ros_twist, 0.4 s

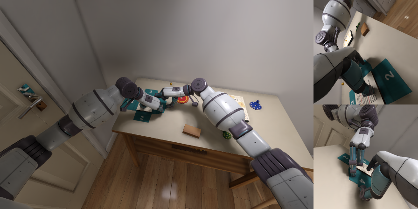R 737 91 27, 1 42 -91, 1 91 42, 39, tips 23 17 143, 22 98 145, 8 55 93. L 686 144 24, 42 7 -91, -2 100 6, 61, tips 20 -2 153, 21 -112 154, 8 -54 93. Base. Head 11 49. Camera 189 15 640, 65 13 -75, 20 -98 0

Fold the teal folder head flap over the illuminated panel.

right_twist: {linear: {x: 0.002, y: 0.008, z: 0.019}, angular: {x: 0.00, y: 0.00, z: 0.00}}
right_gripper: {position: 0.040}
right_thumb: {thumb_x: -0.003, thumb_y: 0.001, thumb_z: -0.001}
right_index: {index_x: 0.000, index_y: 0.000, index_z: 0.000}
right_middle: {middle_x: 0.000, middle_y: 0.000, middle_z: 0.000}
left_twist: {linear: {x: 0.000, y: 0.000, z: 0.000}, angular: {x: 0.00, y: 0.00, z: 0.00}}
left_gripper: {position: 0.059}
left_thumb: {thumb_x: 0.003, thumb_y: -0.002, thumb_z: 0.001}
left_index: {index_x: 0.000, index_y: 0.000, index_z: 0.000}
left_middle: {middle_x: 0.000, middle_y: 0.000, middle_z: 0.000}
cmd_vel: {linear: {x: 0.000, y: 0.000}, angular: {z: 0.000}}
head: {pan: 0.00, tilt: 0.00}
